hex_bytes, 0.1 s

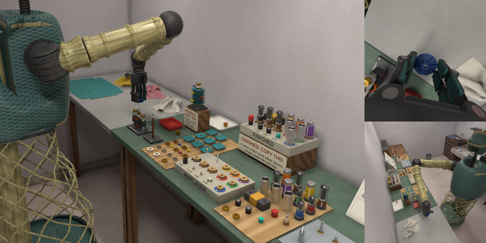R -228 709 2059, -1 100 -1, 57 2 82, 49. Base. Camera 819, 1 38 92, 100 -2 0

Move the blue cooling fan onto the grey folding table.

818820906800800800A5D800800800
